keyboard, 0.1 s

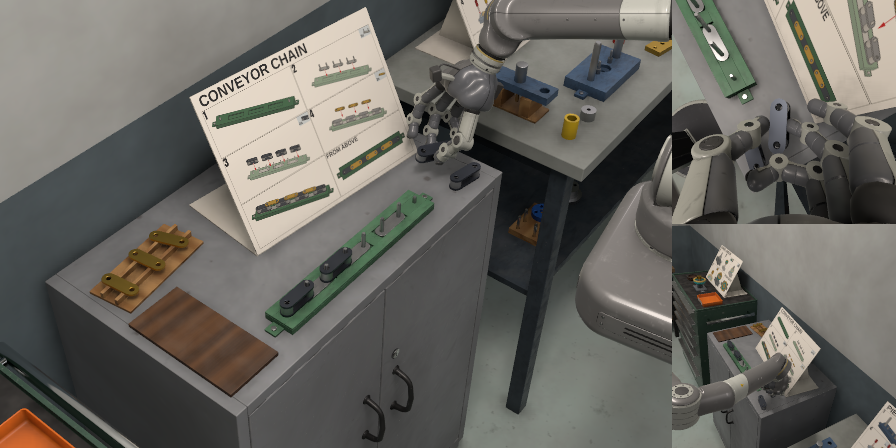R 192 1144 1494, -44 89 -16, -35 0 94, 20, tips 0 -31 177, 30 39 178, 0 12 178, -30 -25 119. Base. Camera 1210, 0 67 74, 100 0 0

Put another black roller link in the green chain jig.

> x4
